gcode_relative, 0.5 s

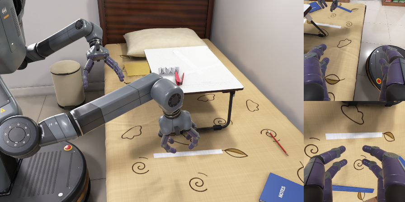R 717 -314 645, 26 18 -95, 96 -9 25, 46, tips 22 -33 176, 22 32 176, -22 32 176, -22 -32 176. L 436 93 725, 14 -74 -66, -99 -15 -4, 151, tips 22 88 176, 22 -88 176, -22 -88 176, -22 88 176. Camera 491 -1050 1321, 13 83 -54, 99 -16 0

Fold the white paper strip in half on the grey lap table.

T1 G91 G1 X14.3 Y5.5 Z-10.2 A-1.6 B-0.1 C0.1 S46.0
T2 G91 G1 X0.0 Y-0.1 Z0.0
